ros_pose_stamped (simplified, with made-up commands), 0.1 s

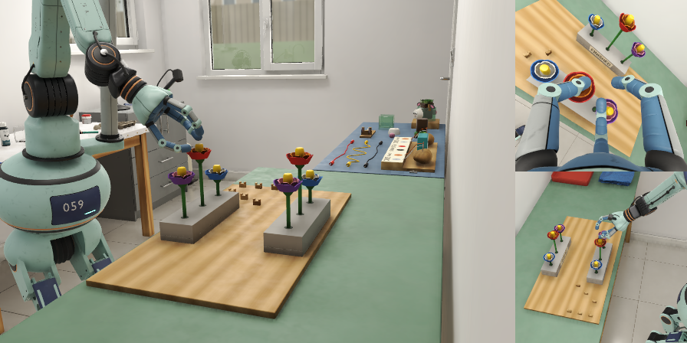R 491 71 222, 63 44 -64, 57 -82 0, 36, tips 0 -26 147, 22 13 146, -22 13 147. Base. Camera 1316 -598 406, -67 70 -25, 73 68 -3
pose: {position: {x: 0.4915, y: 0.0712, z: 0.2217}, orientation: {x: -0.865, y: -0.272, z: -0.403, w: 0.127}}
gripper: {position: 0.0358}
thumb: {thumb_x: 0.0000, thumb_y: -0.0260, thumb_z: 0.1467}
index: {index_x: 0.0224, index_y: 0.0132, index_z: 0.1465}
middle: {middle_x: -0.0221, middle_y: 0.0131, middle_z: 0.1467}
base: {forward: 0.0000, left: 0.0000, turn_left: 0.000}

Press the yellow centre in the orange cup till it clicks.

pose: {position: {x: 0.4890, y: 0.0695, z: 0.2297}, orientation: {x: -0.865, y: -0.272, z: -0.403, w: 0.127}}
gripper: {position: 0.0362}
thumb: {thumb_x: 0.0000, thumb_y: -0.0263, thumb_z: 0.1466}
index: {index_x: 0.0226, index_y: 0.0135, index_z: 0.1466}
middle: {middle_x: -0.0224, middle_y: 0.0134, middle_z: 0.1468}
